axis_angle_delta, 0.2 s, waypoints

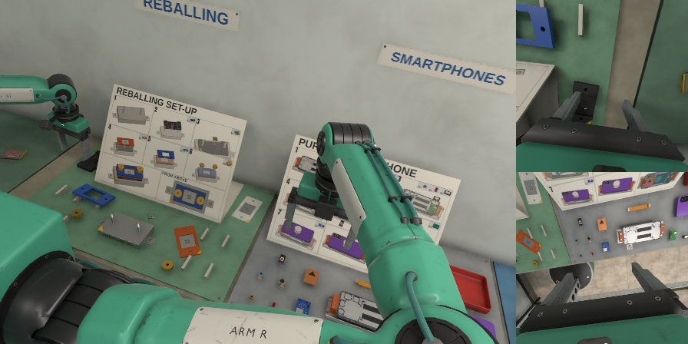R 416 -487 257, 0 0 -100, 0 -100 0, 110. L 636 302 52, -1 0 -100, 8 100 0, 80. Base. Camera -125 -486 793, 76 19 -61, 32 -94 11

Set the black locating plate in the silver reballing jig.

right position: 0.0 0.0 0.0
left position: 4.5 -1.5 -0.5; rotation: 0.19 -0.63 -0.76 0.7
base: 0.1 0.0 0.0
